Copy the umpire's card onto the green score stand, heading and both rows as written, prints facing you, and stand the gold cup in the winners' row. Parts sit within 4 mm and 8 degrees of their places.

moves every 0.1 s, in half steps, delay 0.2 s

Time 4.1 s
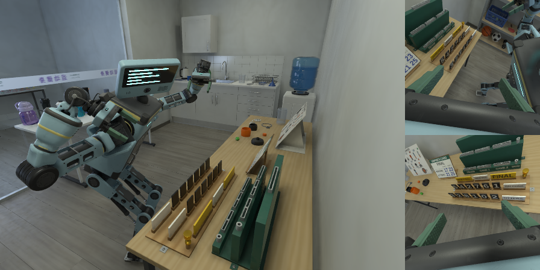C522 R432571437575565513494525403110e355599404 L496553554482561423402495519110e478577639

hold
R500496500 L500496500
R498488500e493486503 L498486500e504494493
R498474500e491474502 L498472500e502484490
R498462500500500498500e489462502 L498460500500500498500e500468492
R500454502e494454499 L498454500e498460491
R500444502e499444496 L496442499e496450489
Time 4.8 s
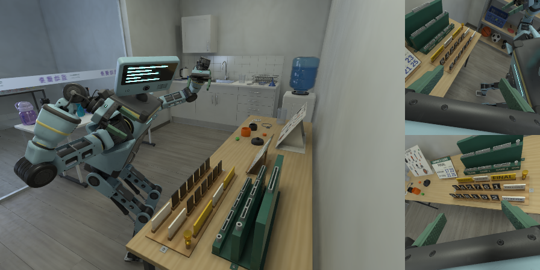C522 R431566436575565513495525403110e354593404 L495547554482561423402495519110e478573638

R498446500e501446494 L498444500e496452491
R498450500e499448496 L500448500e495452495
R498454500e492452498 L500454502500500498500e493456494
R498452500498500498500e492450498 L498450502e491452496
R498454500e490452500 L498452500e488452498
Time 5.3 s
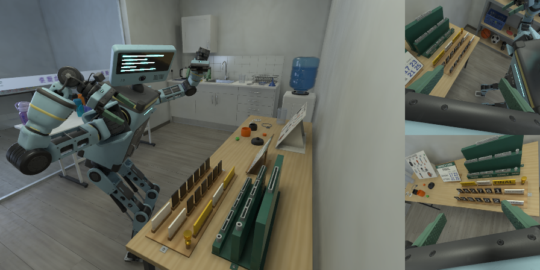C522 R431552437576564513495525403110e354579403 L495533555483562423402496519110e477559635

R500452500e490448498 L498450500e486448497
R500454500e488448499 L498454500e487454495
R500458500e488452499 L498458500e486456497
R498464500e490460498 L500466500e486462497
R498466502e488462498 L500466500e484462497
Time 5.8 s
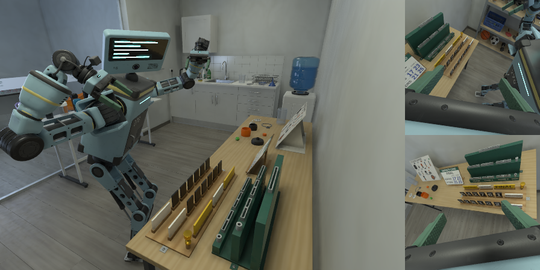C522 R431539437576564512495525403110e351565402 L494520554483562423402496519110e473546634

R500466502e484458499 L500466500e482462496
R502468500e484456499 L502470500e481464494
R502470498e482454498 L504472499e479462492
R504476499502500502500e476452499 L506480499e475466493
R506490499e480460500 L508496500500500502500e481482494
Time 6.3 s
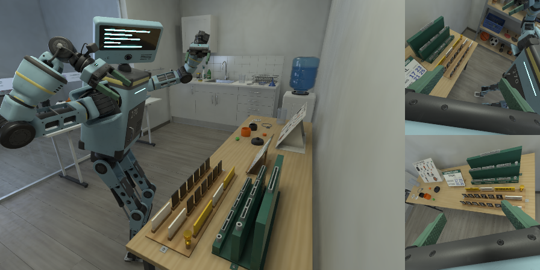C522 R431530437576564512495525403110e347554402 L494511555483562423402496519110e469535632

R508500502500500502500e487478501 L508506500499500504500
R506504501500500502500e498494502 L508510500
hold
hold
hold
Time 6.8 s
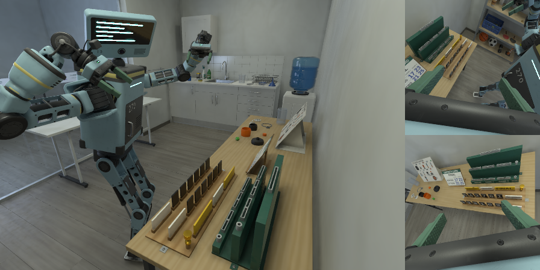C522 R432530437574566513494525403110e345548402 L496512555481561423402494519110e467534631

B501499499
B505496495
B512491489
B520485483
B527479477
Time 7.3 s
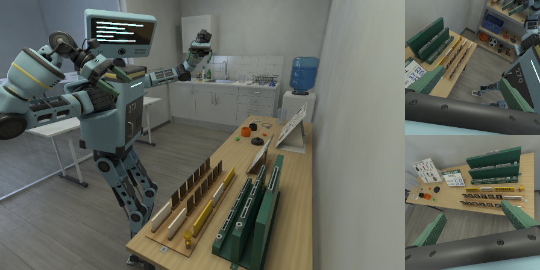C522 R432529435575565511493525403110e345548401 L497511552481561423402495521110e470534628

B533473471
B538469466
B541466463
B544464460
B546463459
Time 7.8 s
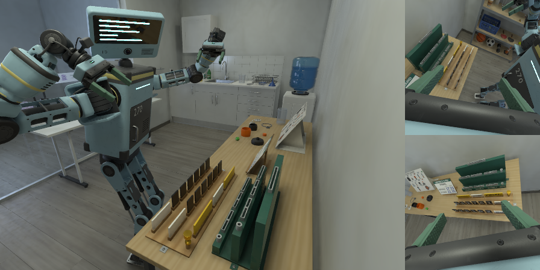C522 R437529413576565503482525405110e346548389 L515511522472561426405495531110e496534602

B546462458
B546462459
B544463460
B542465462
B538469465
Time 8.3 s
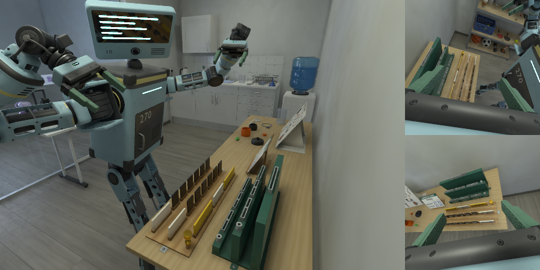C522 R439529383575565491468525409110e346548374 L533511479461561431411495546110e527534561

B534473470
B528478475
B522483481
B515488487
B507494493
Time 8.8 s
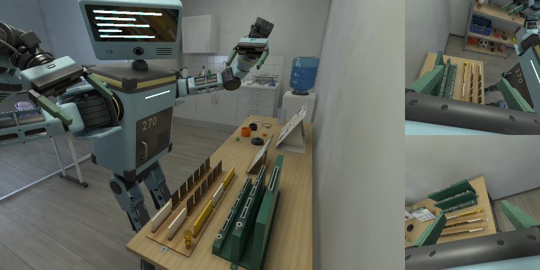C522 R438529362574565484459525413110e344548364 L542511447454561436417494555110e544534530

hold
hold
hold
hold
hold
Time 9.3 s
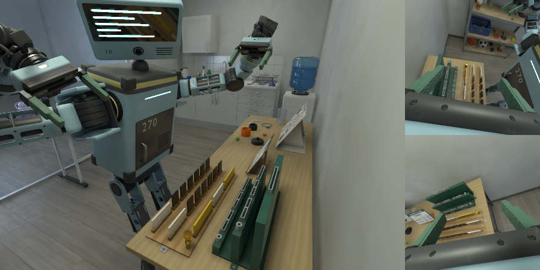C522 R437529361574565483458525413110e344548363 L542511445453561436417495556110e545534527

hold
hold
L498500502500500500484
L495508497502500498500
L487520493505498497467
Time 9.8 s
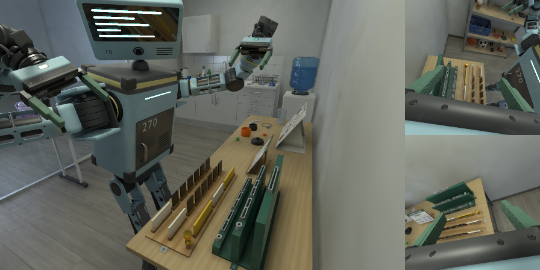C522 R437529361574565483457525413110e344548363 L542511445453561436417495556110e545534527

L474536486508498493500
L461552482510498492479
L448568475512498492500
L441580471512496492481
L437586468510496492500
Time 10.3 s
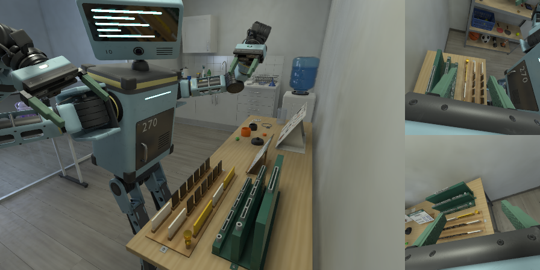C522 R438529361574565483457525413110e344548363 L534522440458568440416495554060e546538527

L437586468510498492481
L437588470512498492500
L437588470512498492500
L439586469510498492500
L439588469510496492500
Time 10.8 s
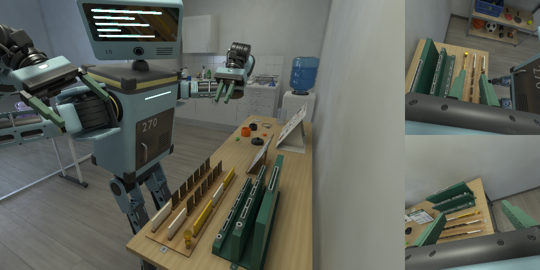C522 R438529361574565483457525413110e344548363 L517546432465577447414496551027e546546524

L441588471510496492500
L440590473512498492500
L441592471512498492500
L443592472510498492500
L444592474510496492500
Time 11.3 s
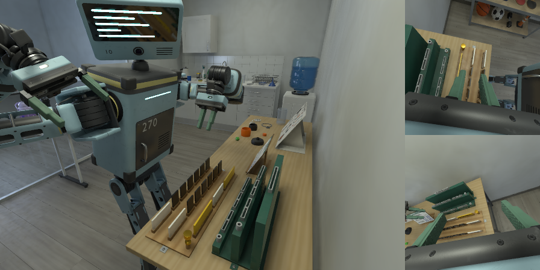C522 R438529361574565483457525413110e344548363 L501570423473585454412498548027e545553513

L448592475512496492500
L450594475510498492500
L452598476510498492500
L455600478509498494500
L461598482507498495500
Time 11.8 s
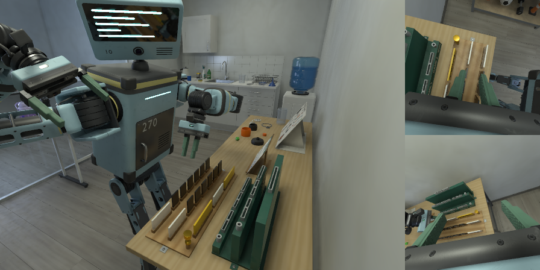C522 R438529361574565483457525413110e344548362 L487596416480590462411499546027e540561500

L470588488
L481574492
L491552496
L496532497
L498514500
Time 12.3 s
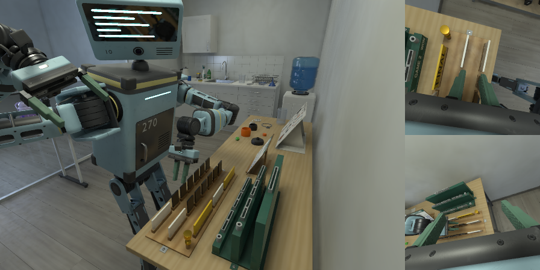C522 R438529361574565483457525413110e344548363 L480617413482592465411500545027e534572494

L500504500
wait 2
L493506496
L484512490
L469526483
L456538476
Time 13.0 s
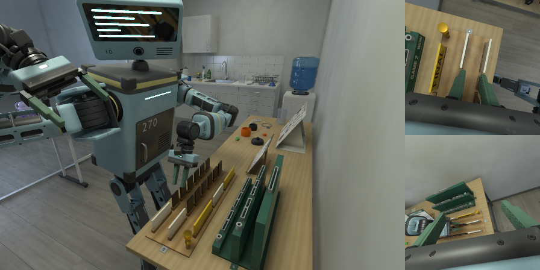C522 R438529361574565483457525413110e344548363 L479620412482592465411500545027e533574493

L443554470
L440566467
L450568473
L467564483
L485552493498500500500e481520494
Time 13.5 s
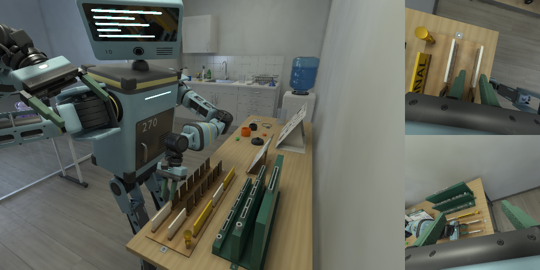C522 R438529361574565483457525413110e344548363 L466634405482592466411500545027e522583483

L496540499
L502528500
L500522500
hold
hold
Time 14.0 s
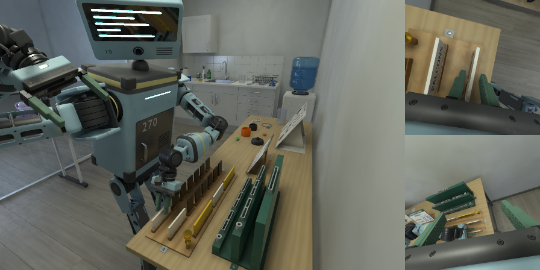C522 R438529361574565483457525413110e344548363 L463645403483592465411500545027e519587483

L500500500
hold
L500500500500500500472
hold
hold
hold
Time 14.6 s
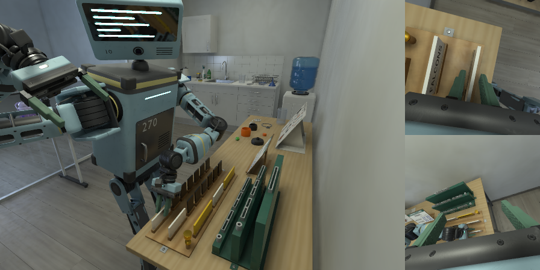C522 R438529361574565483457525413110e344548363 L463646403483592465411500545013e519587483

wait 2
L500498500
L500490500
L500480500
L500470500
L500460500
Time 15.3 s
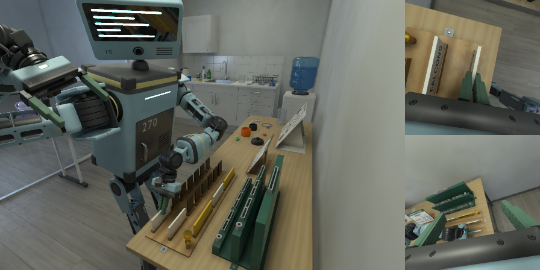C522 R438529361574565483457525413110e344548363 L463645403483592465411500545005e520586483

L502442500
L505424503
L512406509
L523402515
L538416522
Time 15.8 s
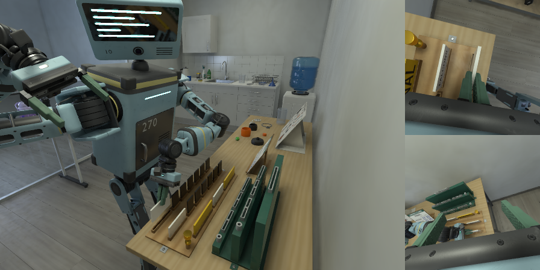C522 R438529361574565483457525413110e344548363 L464629404482592465411500545005e524578482

L553438530
L571470539
L584498548
L591516554
L595522555
